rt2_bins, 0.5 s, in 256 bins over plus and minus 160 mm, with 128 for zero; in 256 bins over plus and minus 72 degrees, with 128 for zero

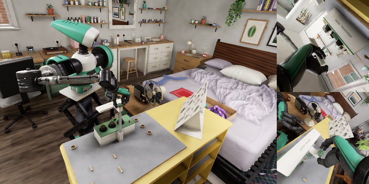R 481 -192 1089, 0 0 -100, 25 97 0, 36, tips 15 22 124, 24 72 126, 7 72 125, -10 40 66, -21 39 60. L 362 -37 996, 100 -4 0, 4 100 0, 30, tips 15 -24 124, 23 -70 125, 6 -70 126, -10 -40 66, -21 -39 60. Base. Camera 901 -813 1583, -39 78 -48, 88 47 6

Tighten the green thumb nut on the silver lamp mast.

0 128 129 129 128 128 125 200 127 134 128 128 120 127 128 122 128 128 128 128 128 128 128 128 128 128 128 128 128 174 128 128 128 128 128 128 128 128 128 128 128 128 128 128 128 128 128 128
